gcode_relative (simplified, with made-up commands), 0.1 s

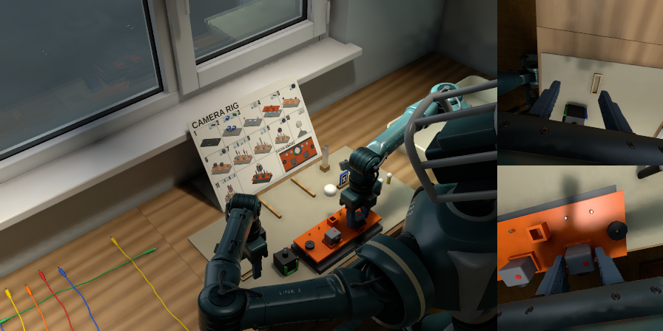R 348 -47 87, 0 0 -100, 0 -100 0, 48. L 393 299 116, 0 0 -100, 100 -9 0, 60. Base. Camera -318 773 1188, 62 -43 -65, -61 -79 -5

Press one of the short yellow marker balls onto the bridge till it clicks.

T1 G91 G1 X0.0 Y0.0 Z3.9
